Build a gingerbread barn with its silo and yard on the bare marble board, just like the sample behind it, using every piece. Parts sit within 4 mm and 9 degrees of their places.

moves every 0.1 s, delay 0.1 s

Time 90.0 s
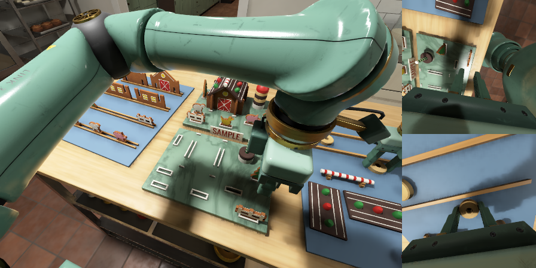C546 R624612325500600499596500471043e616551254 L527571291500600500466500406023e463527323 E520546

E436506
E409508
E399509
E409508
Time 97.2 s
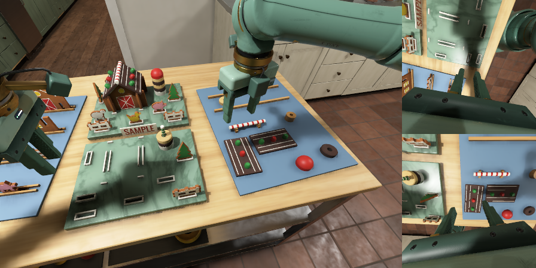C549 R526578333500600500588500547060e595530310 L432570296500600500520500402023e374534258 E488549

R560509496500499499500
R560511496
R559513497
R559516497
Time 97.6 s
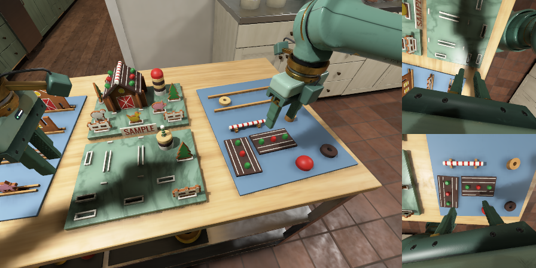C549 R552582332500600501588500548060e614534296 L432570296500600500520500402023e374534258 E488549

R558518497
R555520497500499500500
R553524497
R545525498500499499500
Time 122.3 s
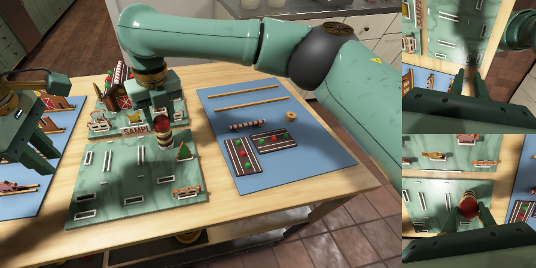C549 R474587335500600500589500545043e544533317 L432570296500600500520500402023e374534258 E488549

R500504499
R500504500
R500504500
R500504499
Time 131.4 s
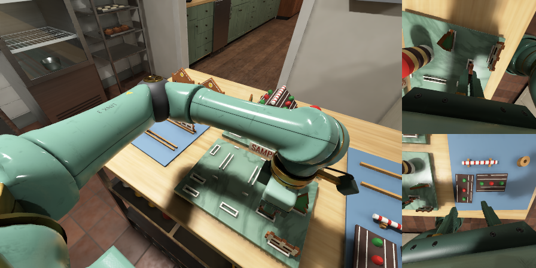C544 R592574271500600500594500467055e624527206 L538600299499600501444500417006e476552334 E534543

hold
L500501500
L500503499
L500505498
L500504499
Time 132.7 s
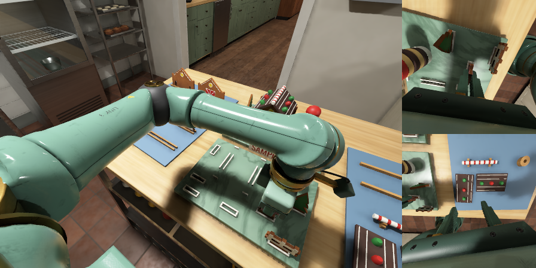C544 R593574271500600500594500467055e624528206 L538603299499600500444500417006e476555334 E534543

L499504499
hold
hold
L500500500500500500500
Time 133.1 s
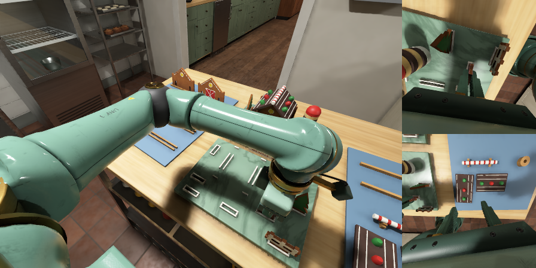C544 R592574271500600500594500467055e624527206 L538604299500600501444500417006e475555334 E534543

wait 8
L500500500500500500517
hold
hold
hold
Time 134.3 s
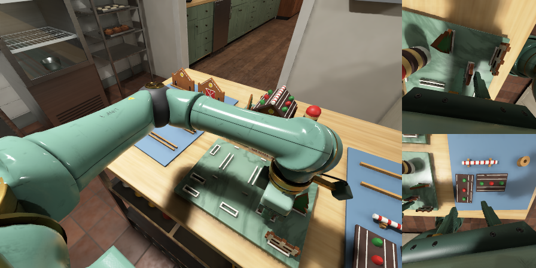C544 R592574271500600500594500467055e624527206 L538604299499600501444500417023e475555334 E534543

L499496499
L499489499
L499481500
L498473502
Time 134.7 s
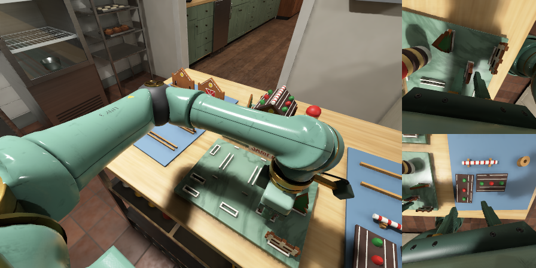C544 R592574271500600500594500467055e624527206 L538602299499600501444500417023e476554334 E534543

L492470506
L481471514
L469474523e465483511
L460478530e454488511
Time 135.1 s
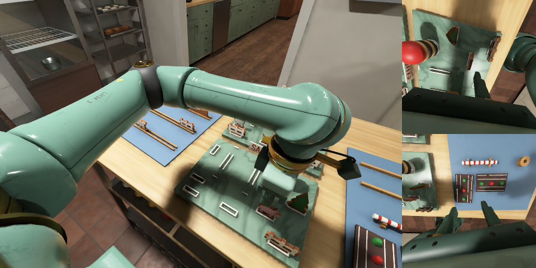C544 R592574271500600500594500467055e623528206 L534590302500600501444501417023e471544337 E534543

L455482533500501501500e447491509
L453485535e443494505
L452488535500501501540
L452491535500501501540
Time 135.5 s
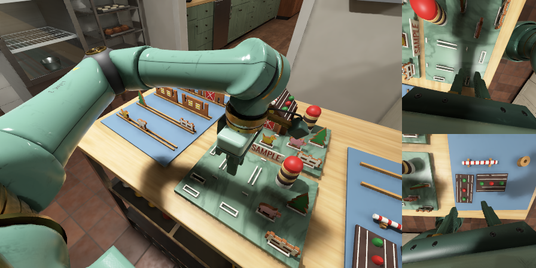C544 R592574271500600500594500467055e624527206 L516582316500600501443501418023e449540340 E534543

L451493536500500501532
L451495537500500501500
L451496536500501501500
L452496536
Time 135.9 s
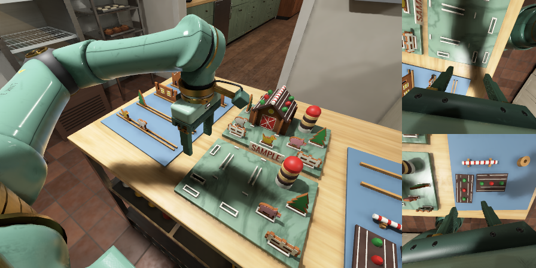C544 R593574271500600500594500467055e624528206 L495578332501600500442500418070e425540337 E534543

L451497537
L451499536
L451501536500501501500
L452502536
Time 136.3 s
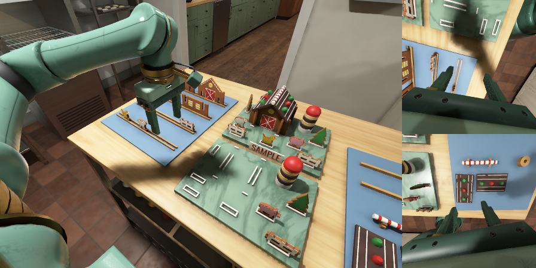C544 R593574271500600500594500467055e624528206 L474577347501600500441500419070e407540329 E534543

L452502537
L451503536
L451506536501501501500
L452508536
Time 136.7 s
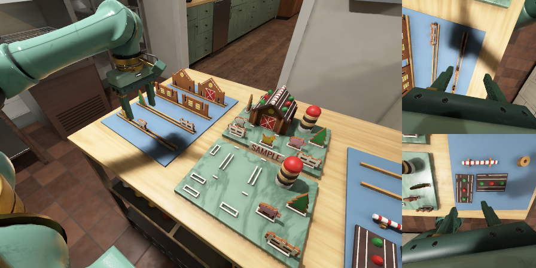C544 R593574271500600500594500467055e624528206 L451578365501600499440500420070e395540320 E534543

L453510536
L453513535
L458516531501501501500
L466519525
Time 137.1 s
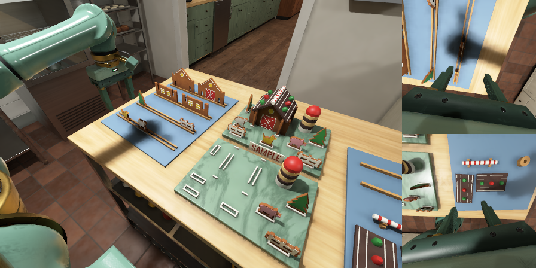C544 R593574271500600500594500467055e624528206 L433582378501600499440500420070e394541319 E534543

L476520518
L486518510
L493513504
L498507501
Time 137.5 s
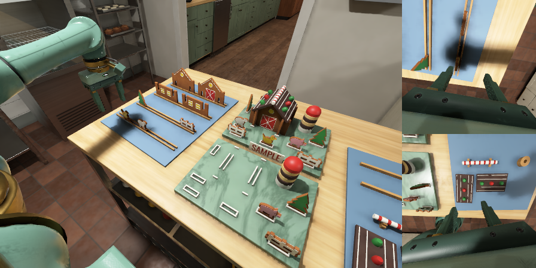C544 R593574271500600500594500467055e624528206 L423591386500600500439500421070e395543320 E534543

L500502500500500500500
hold
hold
L505502507500500500460
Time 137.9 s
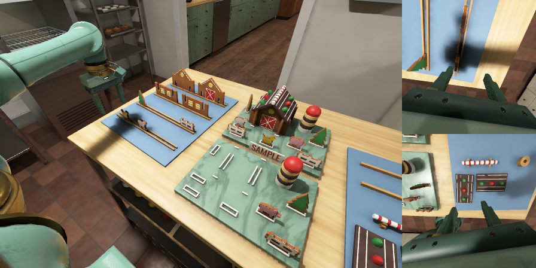C544 R593574271500600500594500467055e624528206 L422592387500600500439500421070e395543320 E534543

L511505514500501499500
L513511515
L510517513
L506521508501500500500
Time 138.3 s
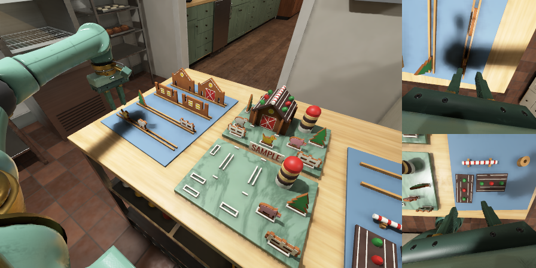C544 R592574271500600500594500467055e624528206 L426595391501600499439500421030e400545324 E534543

L502522503
L500519500
L500515499
L500508499
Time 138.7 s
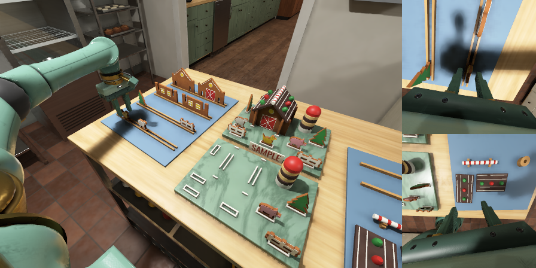C544 R593574271500600500594500467055e624528206 L427604394501600500439501421030e403548325 E534543

hold
hold
L500500500500500500476
L500500500
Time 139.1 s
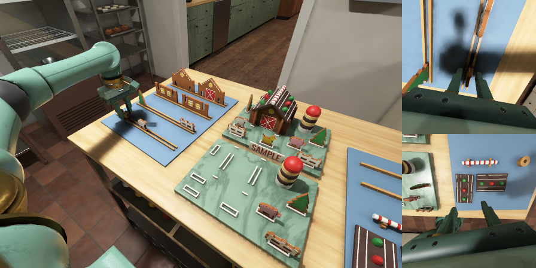C544 R593574271500600500594500467055e624528206 L427606394501600500439501421027e403549325 E534543

hold
hold
hold
L500499499500500500497
hold
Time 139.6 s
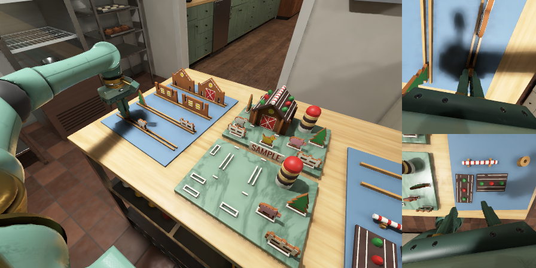C544 R593574271500600500594500467055e624528206 L427607394501600500439501421006e403549325 E534543

hold
L500490500500500500506
L501480498
L507470493
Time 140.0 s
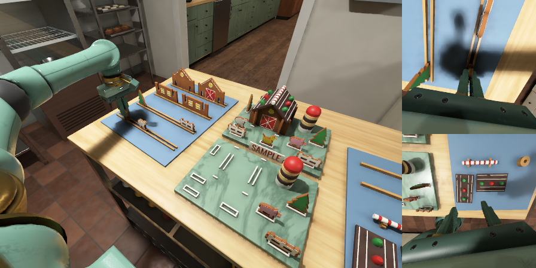C544 R593574271500600500594500467055e624528206 L427604394501600500439501421005e403549325 E534543

L513464486
L523463475500499500500
L533467466
L538475460
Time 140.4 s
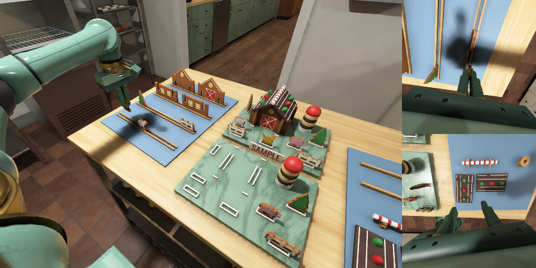C544 R593574271500600500594500467055e624528206 L435589386501600501439502421006e399544323 E534543

L541481457499499499500
L543486456
L543490455498499500500
L543494455498499500500
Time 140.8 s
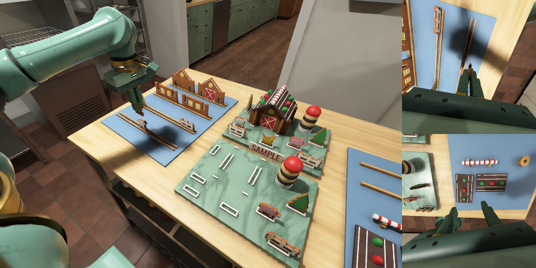C544 R593574271500600500594500467055e624528206 L455581365501600501440501420006e398542323 E534543

L544496455
L543498455
L543500454499499500500
L544502454e528497518
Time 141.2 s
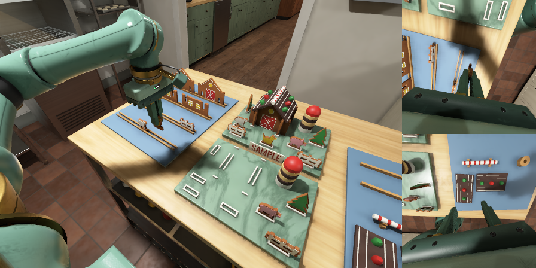C544 R593574271500600500594500467055e624528206 L474580346500600501441501419006e406542328 E534543

L544504455499499499500
L544505455499499499500
L543508455
L542511455499499500500
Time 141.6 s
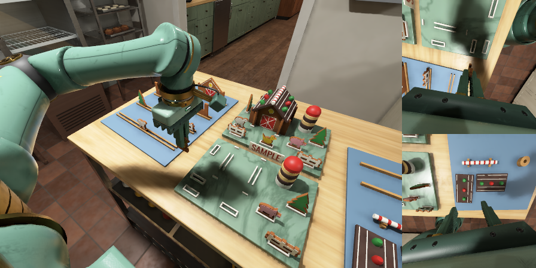C544 R592573271500600500594500467055e624527206 L490582329500600501442501419006e417541334 E534543

L542513456
L541516457
L538520460500499499500
L531524467e544519500
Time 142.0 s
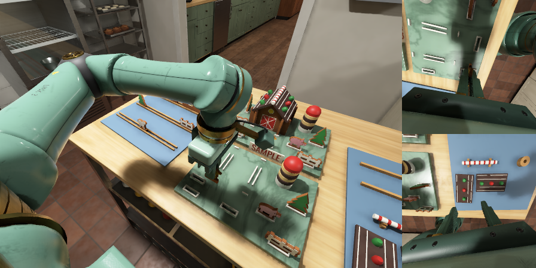C544 R592574271500600500594500467055e623527206 L508589311499600501443500418006e440542340 E534543

L523525475
L513522485499500499500
L506517493
L502510497
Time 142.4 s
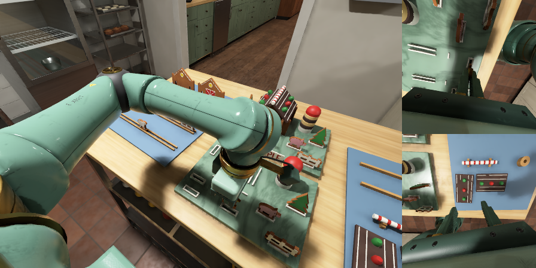C544 R592574271500600500594500467055e623528206 L516599303499600500443500418006e455550339 E534543

hold
hold
hold
L499501500
L499503499
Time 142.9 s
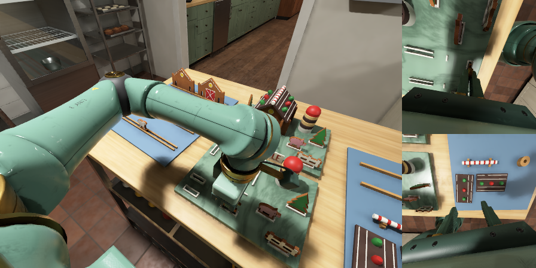C544 R593574271500600500594500467055e624528206 L517601302500600500443500418006e455552339 E534543

L500504498
L500504499
L500503500
L500502501
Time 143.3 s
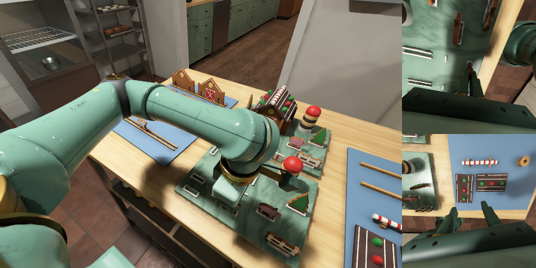C544 R593574271500600500594500467055e624528206 L517602302500600500443500418006e455553339 E534543

L501501501
L501500501
L501501501
L500502500
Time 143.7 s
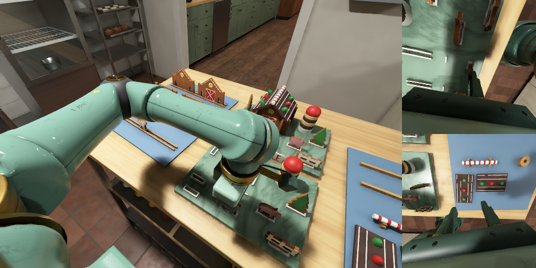C544 R593574271500600500594500467055e624528206 L517603302499600500443500418006e455554339 E534543

L499504499
L499505499
L499503499
hold
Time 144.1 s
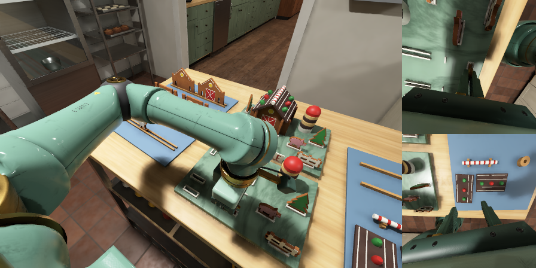C544 R593574271500600500594500467055e624528206 L517605302500600500443500418006e455555338 E534543

hold
L500501499500500500517
hold
hold
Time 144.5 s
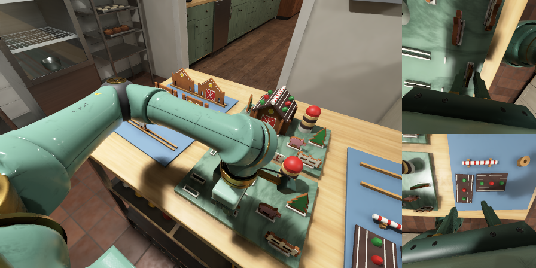C544 R593574271500600500594500467055e624528206 L517605302500600501443500418023e455555338 E534543

L499500500
hold
L500493500
L500485500
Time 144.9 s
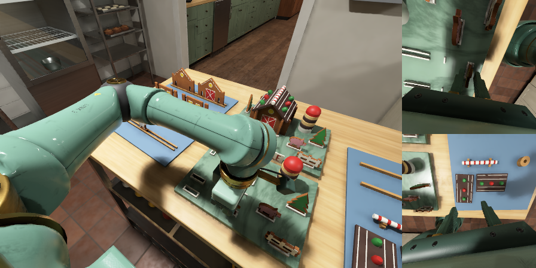C544 R593574271500600500594500467055e624528206 L517605302500600500443500418023e455555338 E534543

L500477499
L499472499
L500475500
L500482500e501489501
